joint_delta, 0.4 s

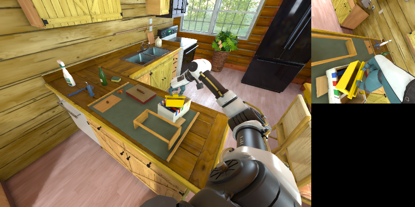R joints 24 65 90 86 -79 -55, 480 -514 1073, 20 -16 -97, 62 78 0, 19, tips 15 22 124, 14 69 125, 7 44 64, -10 42 56, -22 41 51. Torso joints 406. Base. Head -36 40. Camera 64 -57 1518, 61 -45 -65, -59 -81 0

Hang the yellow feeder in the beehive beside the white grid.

R559451443351503614485t501513497i502488497m500501500r500501500l501500500 E500500
